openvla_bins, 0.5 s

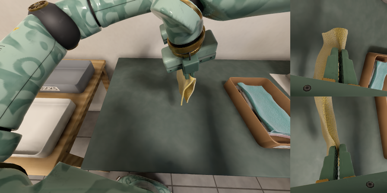R 140 -71 331, 41 34 85, 91 -23 -35, 5. L 149 -206 437, 41 28 87, 91 -23 -35, 4. Base. Head 14 52. Camera 1243, 0 -62 -78

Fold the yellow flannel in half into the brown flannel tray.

144 135 120 127 135 122 8 143 136 120 127 135 121 4 128 128 128 128 128
